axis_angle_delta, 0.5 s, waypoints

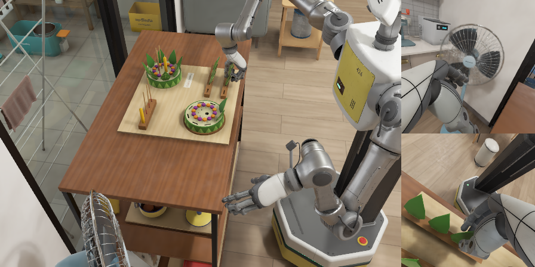R 476 -371 79, 36 -12 -92, -87 31 -39, 16, tips 16 35 134, 25 66 136, 7 67 135, -10 43 71. L 601 341 228, 50 -53 -68, -78 -62 -9, 104, tips 9 10 133, 25 -112 135, 7 -113 135, -11 -113 131. Camera 793 961 1155, -9 -68 -73, -99 16 -3

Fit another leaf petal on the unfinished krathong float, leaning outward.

right position: 0.2 -0.1 -0.8; rotation: -0.32 -0.95 -0.04 0.2; gripper: 1.1; thumb: 0.0 0.3 0.0; index: 0.0 -0.5 -0.1; middle: 0.0 -0.3 0.0; ring: 0.0 0.0 -0.1
left position: 0.0 0.0 0.0
